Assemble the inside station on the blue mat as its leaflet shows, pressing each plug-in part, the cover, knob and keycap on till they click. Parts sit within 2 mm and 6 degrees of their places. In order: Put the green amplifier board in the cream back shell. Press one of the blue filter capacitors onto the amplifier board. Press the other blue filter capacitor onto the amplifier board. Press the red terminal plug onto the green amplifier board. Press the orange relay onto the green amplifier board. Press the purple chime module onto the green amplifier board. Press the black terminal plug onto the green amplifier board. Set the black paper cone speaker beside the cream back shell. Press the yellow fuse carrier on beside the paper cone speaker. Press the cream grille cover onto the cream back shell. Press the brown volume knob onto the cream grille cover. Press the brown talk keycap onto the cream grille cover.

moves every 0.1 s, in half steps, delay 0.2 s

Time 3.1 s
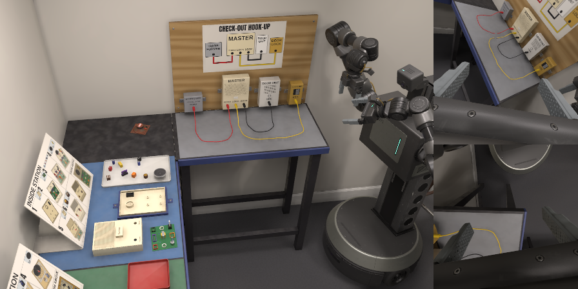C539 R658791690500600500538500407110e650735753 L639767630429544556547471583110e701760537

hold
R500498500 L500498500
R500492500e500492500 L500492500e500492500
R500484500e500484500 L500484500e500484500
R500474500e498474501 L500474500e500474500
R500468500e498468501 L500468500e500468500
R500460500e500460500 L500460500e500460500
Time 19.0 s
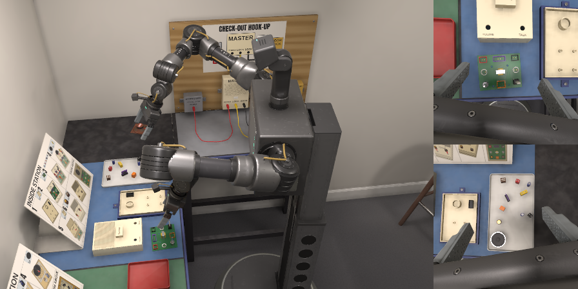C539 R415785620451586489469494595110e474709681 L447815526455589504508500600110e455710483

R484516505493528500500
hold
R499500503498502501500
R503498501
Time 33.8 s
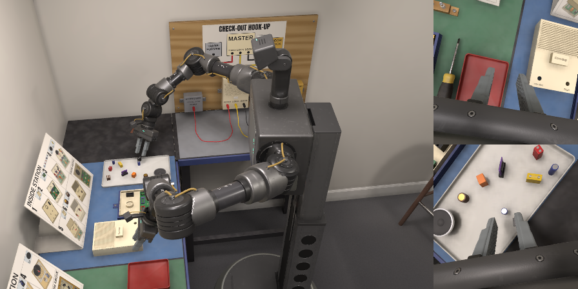C539 R409832636472586458416500555029e477739689 L426810489453588494487500599036e471719440

hold
hold
hold
hold
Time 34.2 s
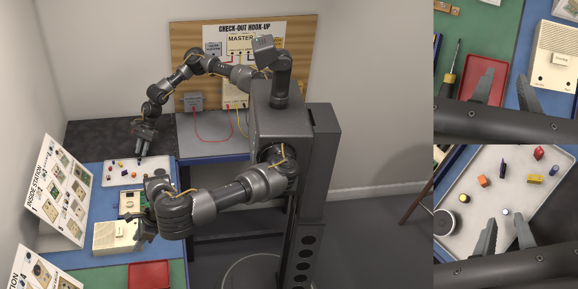C539 R409832636472586458416500555029e477739689 L427810488453588494487500599036e471719440

R496520486
R492540475
R489548474 L500500500
R489538481
R493524488
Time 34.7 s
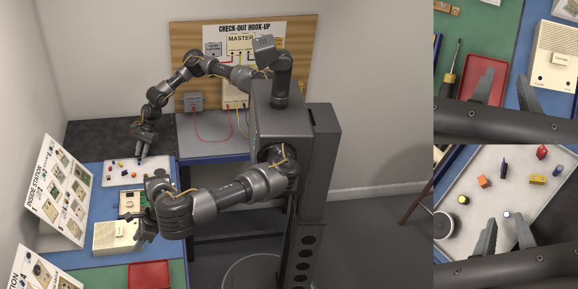C539 R408836633472586458416500554029e475741687 L427810488453588494487500599036e471719440

R498512492
R501506497
R500502500
hold
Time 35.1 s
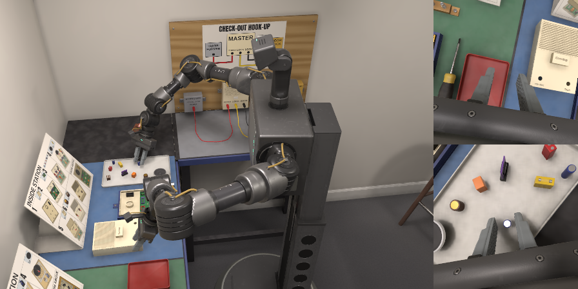C539 R407841630472586458416500555029e472745683 L427810488453588494487500599036e471719440

R498500501500500500472
hold
hold
hold
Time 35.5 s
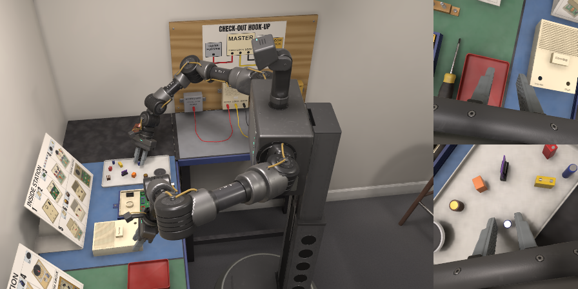C539 R406842630472586458416500555029e472746683 L427810488453588494487500599036e471719440

hold
hold
R502492499
R500462500
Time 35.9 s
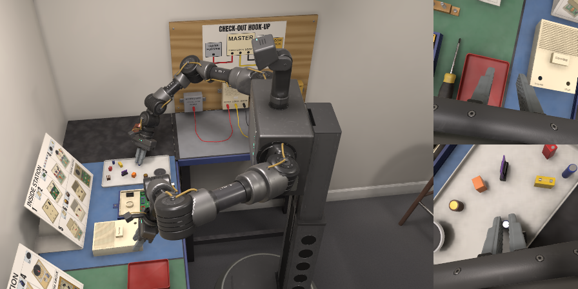C539 R406842630472586458416500555011e472746683 L427810488453588494487500599036e471719440

R501428497
R509418476500504500500
R518430449499510498500
R524458420499516498500
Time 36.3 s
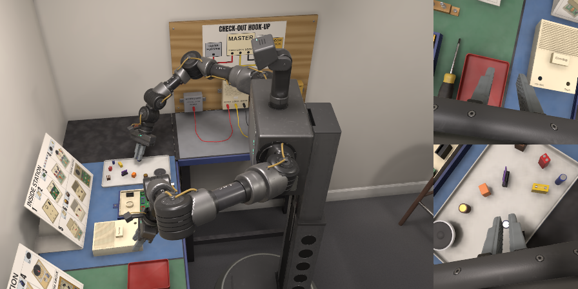C539 R406833630472586458416500555011e473741685 L427810488453588494487500599036e471719440

R529482401502518499500e474492469
R533498392500520500500e467502457
R535500391500522500500e462506444
R534500393500522500500e459510436
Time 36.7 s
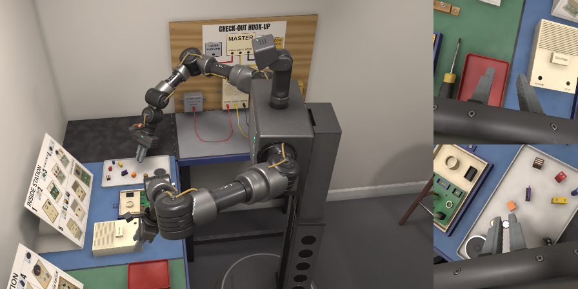C539 R412825613468586461423500564011e472736683 L427810488453588494487500599036e471719440

R535500391500520500500e456510426
R536502392500520500500e455508413
R535498391500522500500
R536500392500522500500
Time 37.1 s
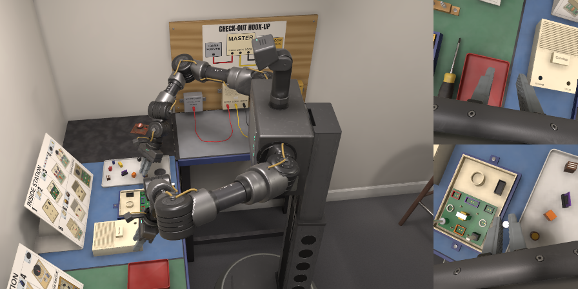C539 R419825589462586467435500576011e461738667 L427810488453588494487500599036e471719440

R535500395500522500500
R533508399500520500500
R530520410500518500500
R521544441500512500500e492534421
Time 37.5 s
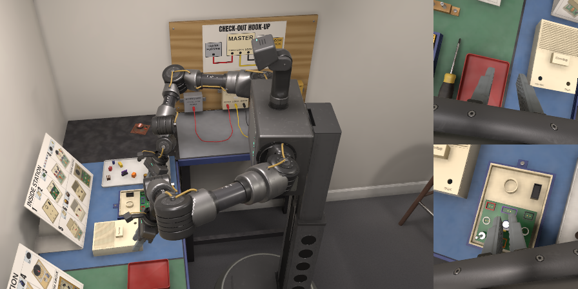C539 R425825570458586472446500584011e455739650 L427810488453588494487500599036e471719440

R510558473e500538461
R502544496e503528489
R499518503e503514498
R499502503500500500500
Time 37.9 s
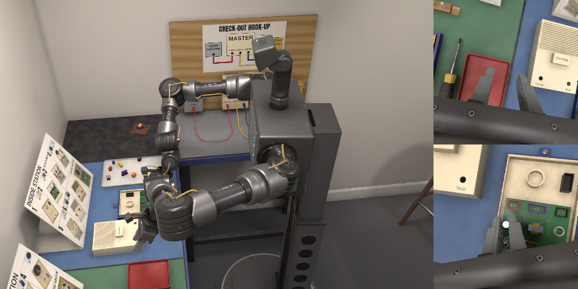C539 R429834559456586476452500588011e453745633 L427810488453588494487500599036e471719440

hold
hold
hold
hold
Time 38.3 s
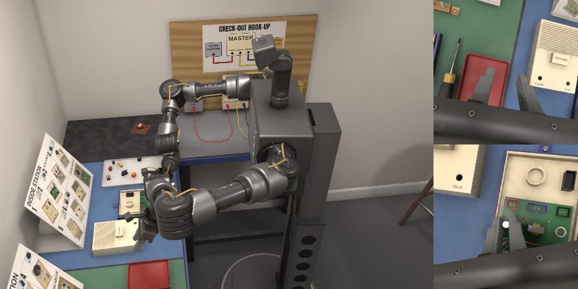C539 R429835560456586475452500588011e453747633 L427810488453588494487500599036e471719440

R500500504
R499500503
hold
hold
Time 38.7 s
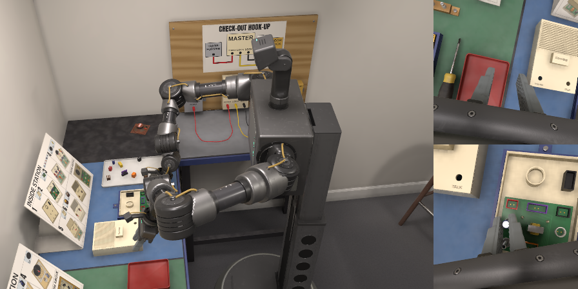C539 R429835560456586475452500588011e453747633 L427810488453588494487500599036e471719440

hold
hold
R498506501
R497510502
R498514501
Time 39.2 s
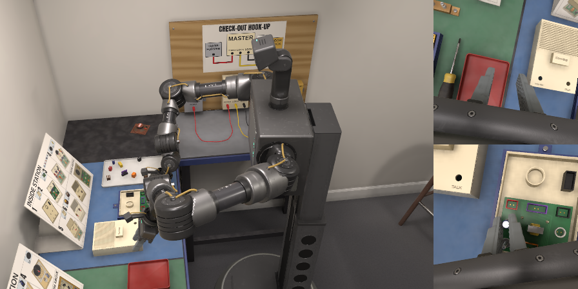C539 R428835560456586475452500588011e453747633 L427810488453588494487500599036e471719440

R498512501
R500512500
R500510500
hold
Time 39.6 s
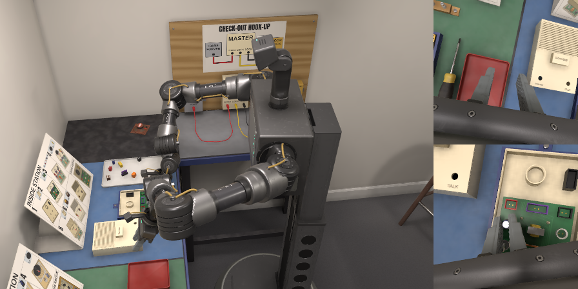C539 R428838560456586476452500587011e453749634 L427810488453588494487500599036e471719440

hold
R500506500
hold
hold
R500512500
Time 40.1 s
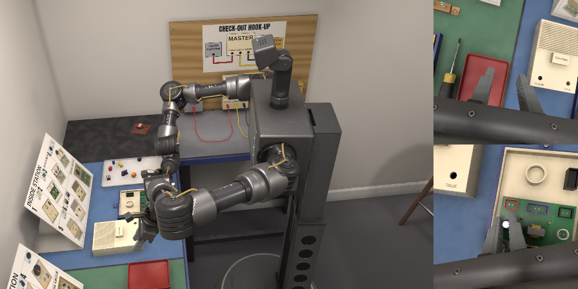C539 R428838560456586475452500588011e453750633 L427810488453588494487500599036e471719440

R500518500
R500522500
R500526500
R500526500
R500524500
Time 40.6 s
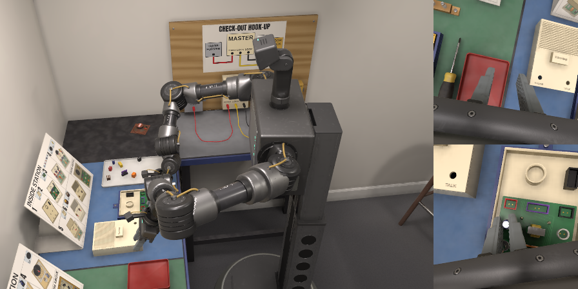C539 R428839560454586475452500588011e454750634 L427810488453588494487500599036e471719440

R500516500
R500506500
R500500500
R502494499
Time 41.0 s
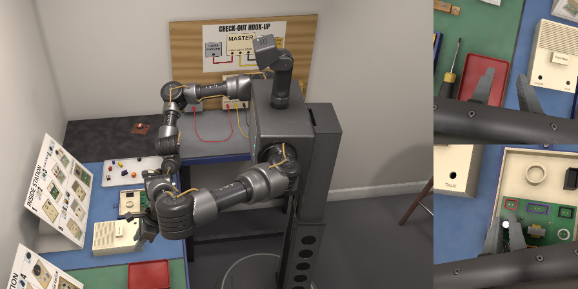C539 R428839560455586475452500588011e454750634 L427810488453588494487500599036e471719440

hold
hold
hold
hold
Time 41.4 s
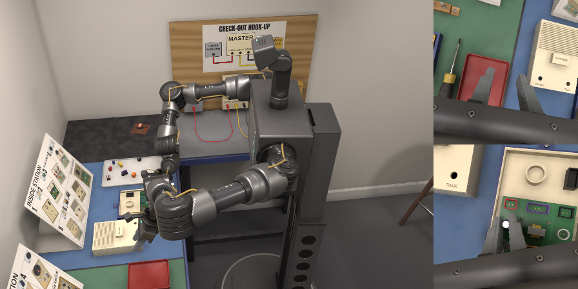C539 R428838560456586475452500588011e453750633 L427810488453588494487500599036e471719440

R500502500
R501504502500500500510
R501504502500500500508
hold
hold
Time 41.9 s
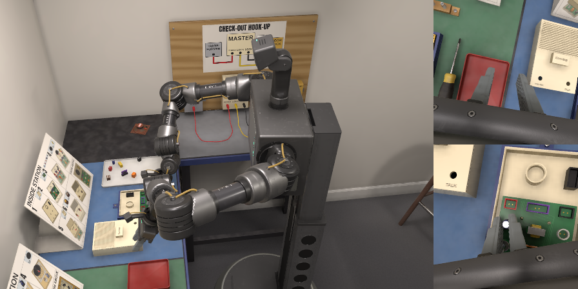C539 R428839560456586475452500588011e453750633 L427810488453588494487500599036e471719440

R500492500
R500452500
R496416505500502500500
R475428536500516500500
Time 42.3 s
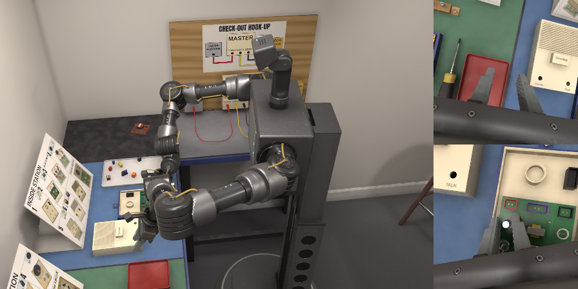C539 R428838560456586475452500588019e453750634 L427810488453588494487500599036e471719440

R455470569500530500509e501466529
R440498590500540500500e504486537
R436502595501542502500
R437500594501542502500
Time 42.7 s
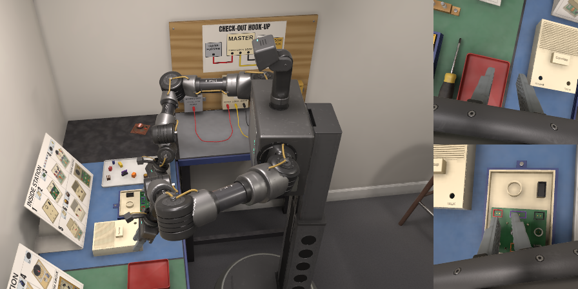C539 R421827571452586483467501595028e453740639 L427810488453588494487500599036e471719440

R441500592501540502500
R442500591500540500500
R442500591500540500500
R439500593501542502500
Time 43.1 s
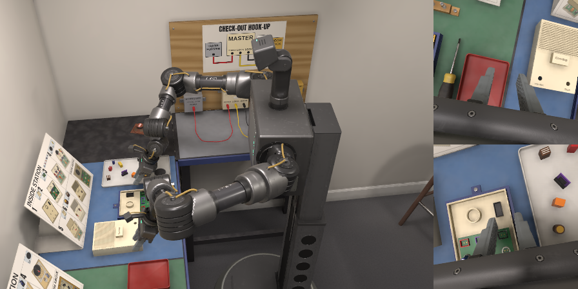C539 R408827590449586497495500600028e454740647 L427810488453588494487500599036e471719440

R441500592501542502500
R442500591501540502500
R444500590501540502500
R442500591501540502500
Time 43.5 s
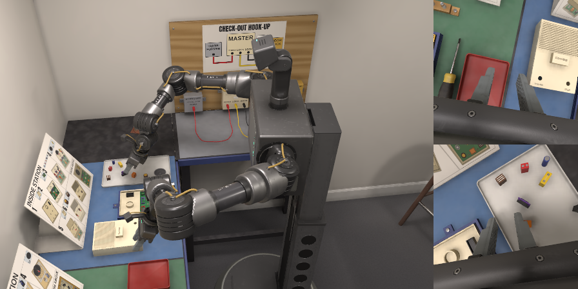C539 R396827609450586512524500597028e455741650 L427810488453588494487500599036e471719440

R442504591501540502500
R441520584501534502500
R446536570500526500500
R465530542500514500500
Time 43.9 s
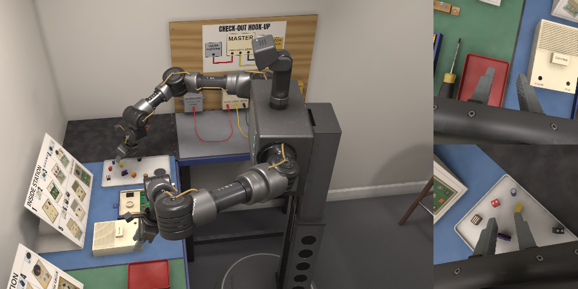C539 R386828625454585524547500588028e455742649 L427810488453588494487500599036e471719440

hold
R499500498501500502500
R502498499
hold
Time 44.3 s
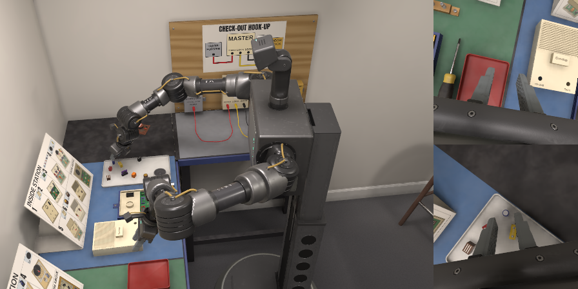C539 R380832632457586528555500584028e455747645 L426810488453588494487500599036e471719440

R495512503
R485532507
R480544510
R480540510
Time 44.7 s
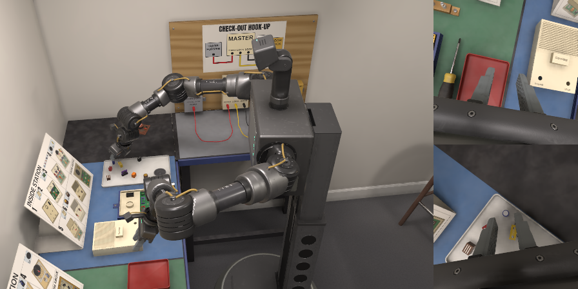C539 R379835633456585529555500584028e455749644 L427810488453588494487500599036e471719440

R485528509
R490518506
R496510505
hold
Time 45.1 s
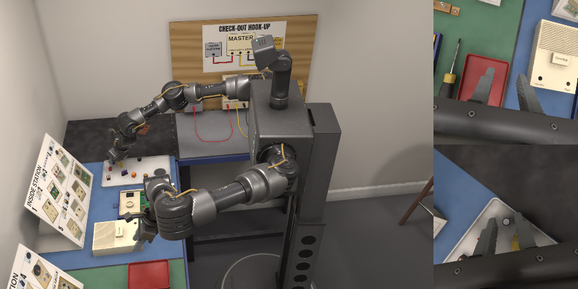C539 R375841634456585529555500584028e455754639 L427810488453588494487500599036e471719440

R500500500
R500500500500500500472
hold
hold
hold
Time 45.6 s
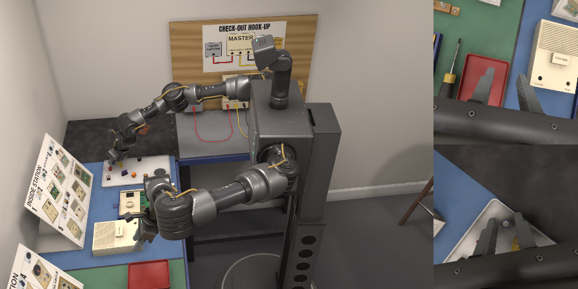C539 R375842635456585529555500584020e455754639 L427810488453588494487500599036e471719440

R500492500
R500462500
R502430496e494446525
R514418485500496500500e498434539
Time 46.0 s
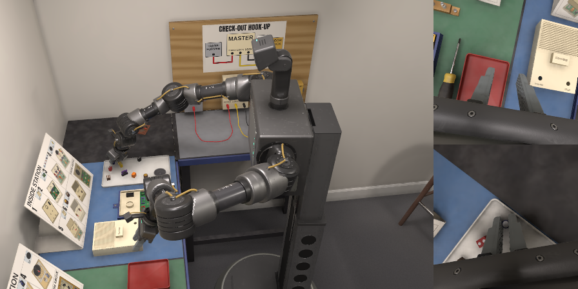C539 R375841635456585529555500584011e455753640 L427810488453588494487500599036e471719440

R533428466500490500500e500444539
R554454446500482500500e504458537
R568482431500478500500
R576500421500476500500
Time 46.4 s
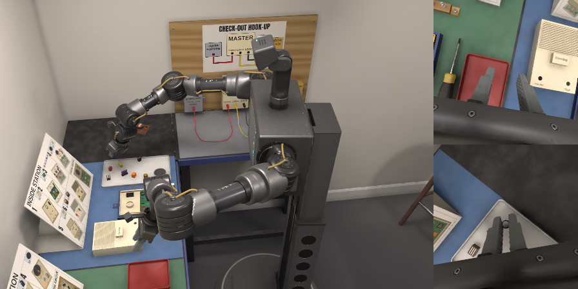C539 R379826630454585527551500586011e455741648 L427810488453588494487500599036e471719440

R577502419499474498500
R579502418499474498500
R579500418499474498500
R581502417500474500500
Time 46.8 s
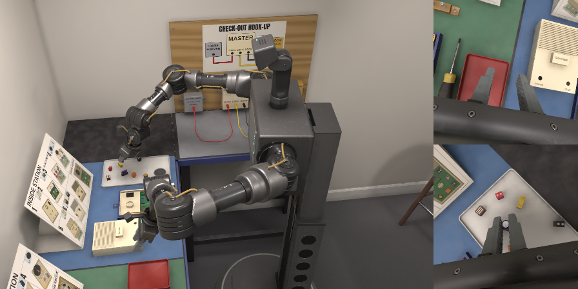C539 R394825615451585518535500594011e455740651 L427810488453588494487500599036e471719440

R577502419502474499500
R577502419502476499500
R577502419499476498500e491488450
R575510422499476498500e488480444
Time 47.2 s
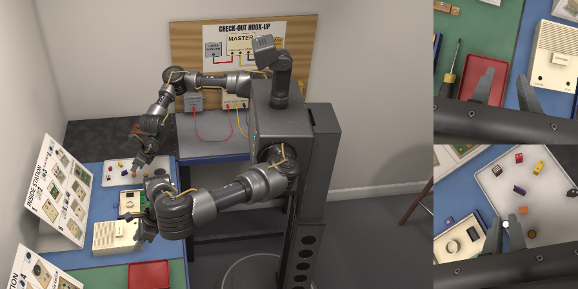C539 R408825600448585510520500598011e455740647 L427810488453588494487500599036e471719440

R565522433500478500500
R542544458500486500500
R519558481
R503544498
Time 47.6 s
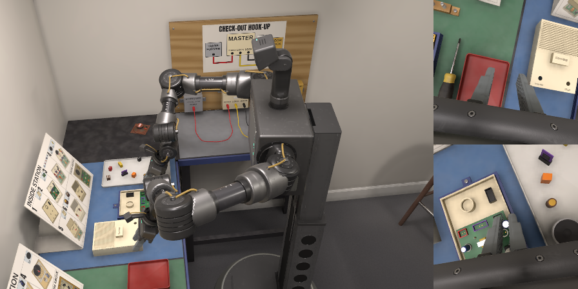C539 R424828584447585501502500600011e452741636 L427810488453588494487500599036e471719440

hold
hold
R502498499
hold
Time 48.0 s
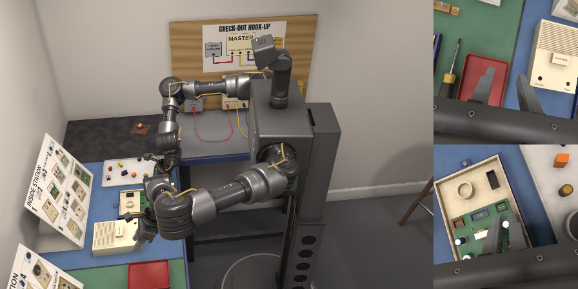C539 R425836583448585501502500600011e453745635 L426810488453588494487500599036e471719440

hold
R498506501
R498510501
R500512500
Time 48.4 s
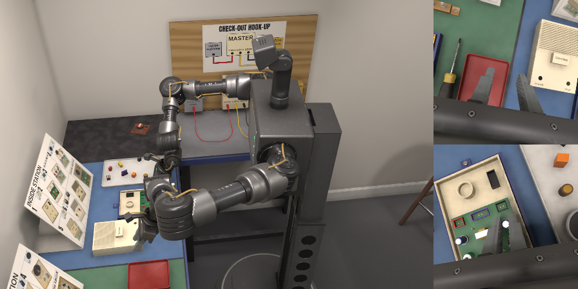C539 R425835583447585501501500600011e453745635 L427810488453588494487500599036e471719440

R500512500
R502512499
R500512500
hold
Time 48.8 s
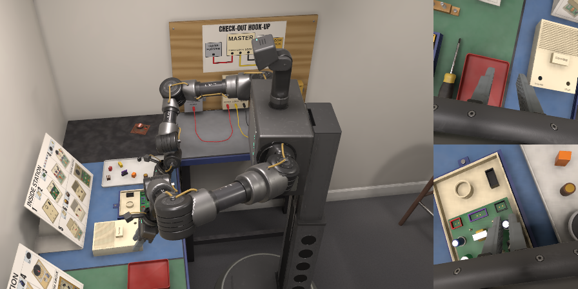C539 R425838583447585501502500600011e453747635 L427810488453588494487500599036e471719440

R500504500
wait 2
R500510500
R500516500
R501520502
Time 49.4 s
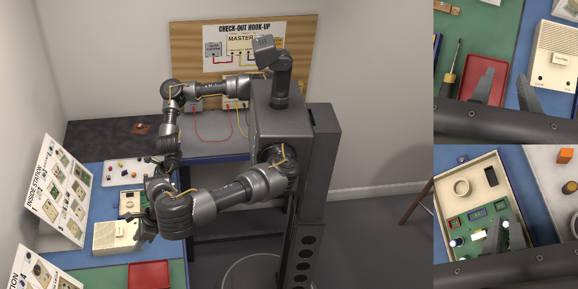C539 R425839583447585501501500600011e453748635 L427810488453588494487500599036e471719440

R500524500
hold
hold
R501514502
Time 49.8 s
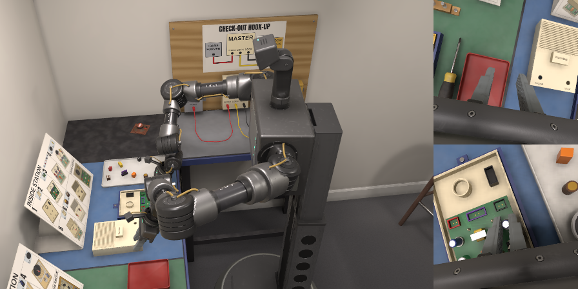C539 R425839583446584501501500600011e453749635 L427810488453588494487500599036e471719440

R501504502
R501498502
R500494500501500497500
R500492500
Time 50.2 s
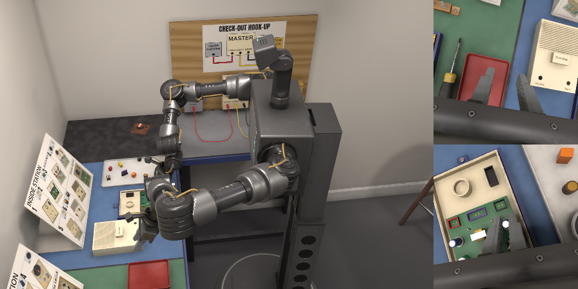C539 R425839583447585500501500600011e453748635 L427810488453588494487500599036e471719440

hold
hold
hold
R500502500
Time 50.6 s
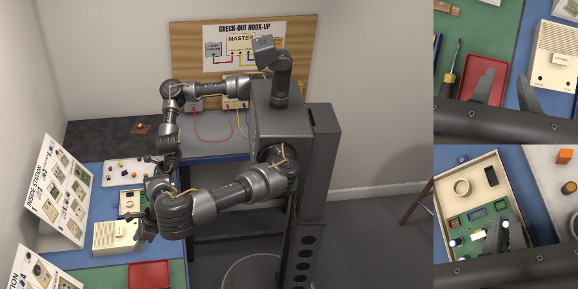C539 R425838583448585501501500600011e453748635 L427810488453588494487500599036e471719440

R500506500500500500510
R501504502500500500508
hold
R500500500
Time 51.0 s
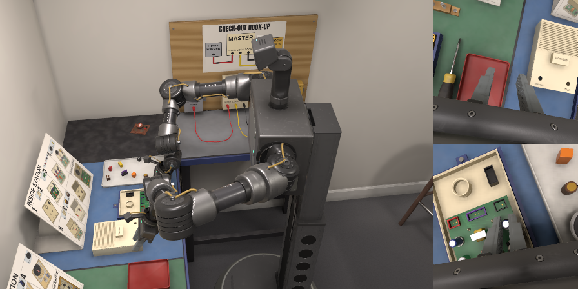C539 R425839583448585501501500600021e453748635 L427810488453588494487500599036e471719440

R500494500
R502454499e493460497
R496416505
R469428526498504501500
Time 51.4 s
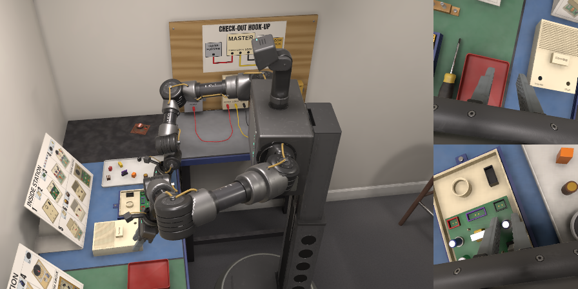C539 R425839583448585501501500600019e453748635 L427810488453588494487500599036e471719440

R443470553500508500513
R424498571500510500500
R419502574500508500500
R422500572501508502500
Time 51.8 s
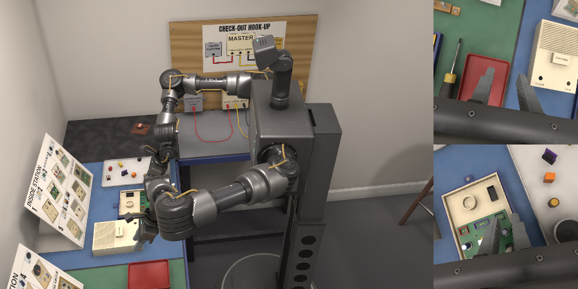C539 R418827589448585503505500600022e453738643 L427810488453588494487500599036e471719440

R425498569499508503500
R425498569499510503500
R424500571501510502500
R424500571500510500500e504494514
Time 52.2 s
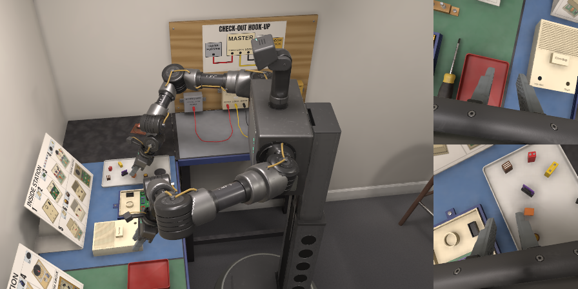C539 R402827604447585506511500599032e456739652 L427810488453588494487500599036e471719440

R425504569498508501500
R426518556499506503500
R435536544501504502500
R459530525
